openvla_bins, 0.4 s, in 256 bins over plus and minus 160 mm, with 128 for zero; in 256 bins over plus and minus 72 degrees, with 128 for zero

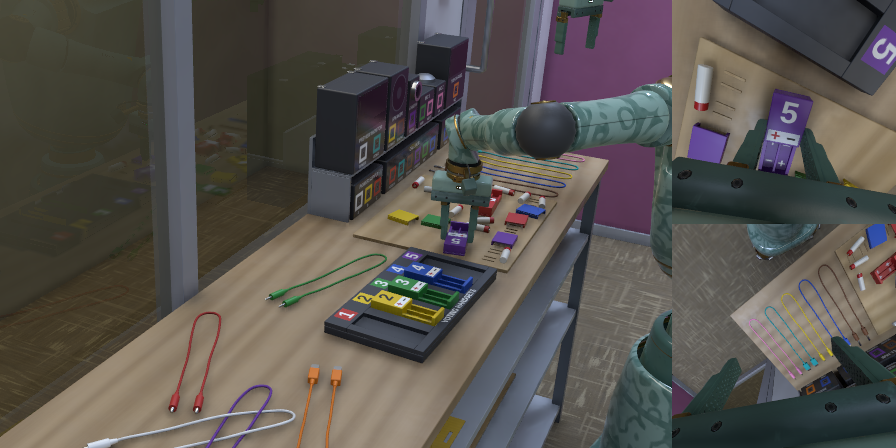R 556 -414 2106, -4 92 40, -76 23 -61, 110. L 238 20 1774, -3 92 40, -97 -13 20, 41. Base. Camera 1555, 4 -91 -40

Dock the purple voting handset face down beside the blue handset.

128 128 128 128 128 128 255 129 110 120 128 128 128 77 128 128 128
